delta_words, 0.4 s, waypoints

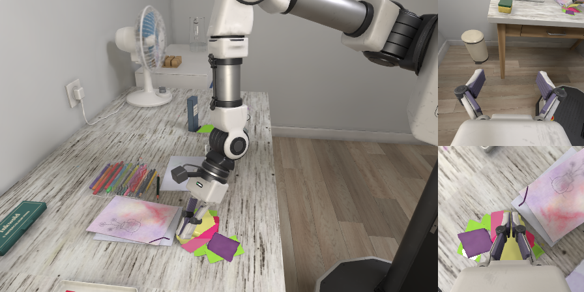R -70 483 474, -43 81 -40, -69 -1 72, 2. L 433 456 -13, -89 40 20, 20 -5 98, 96. Camera 503, 0 49 87, 100 -1 0

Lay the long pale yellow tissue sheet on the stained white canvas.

R left 8 up 70 away 20 tipnear 1 cw 2 tipright 1 close 1 L right 0 tipaway 0
